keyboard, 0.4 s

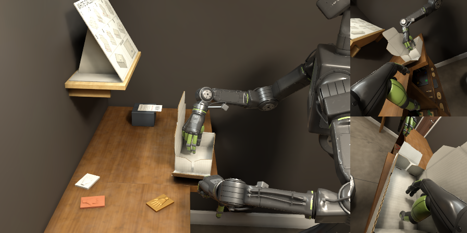R 104 759 1353, -1 100 1, -43 0 -90, 50, tips 15 14 125, 24 79 126, 6 79 126, -10 41 66, -21 39 59. L 141 728 952, -7 94 32, 26 33 -91, 86, tips 15 4 125, 23 -96 127, 6 -99 126, -10 -40 66, -21 -39 60. Base. Camera 1593, 1 42 91, 100 -3 0

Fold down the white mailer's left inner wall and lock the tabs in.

R> d1 f16 s2 e1 x1 L> a24 f63 w40 i22 e2 j6 x32 thumb 0 -8 0 index 1 11 0 middle 0 13 0
